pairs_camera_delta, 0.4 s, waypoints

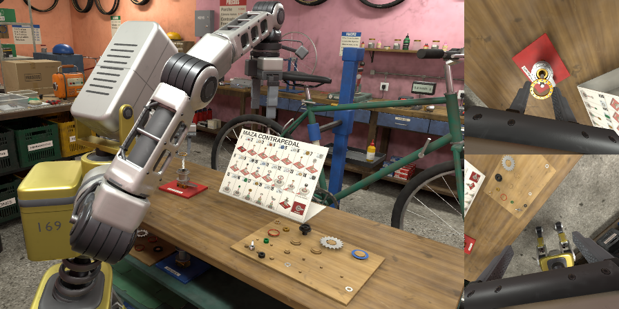R 73 -111 894, -3 95 31, 24 30 -92, 110. L -212 -13 1601, -3 95 30, 99 -2 17, 39. Base. Camera 661, 3 -95 -31

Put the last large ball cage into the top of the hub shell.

R: position x=+0 y=+0 z=+0 | L: position x=-1 y=+52 z=+18 rotation rx=+0.4 ry=+0.1 rz=-0.2 grip=-38 | base forward=+0 left=+0 turn_left=+0.0
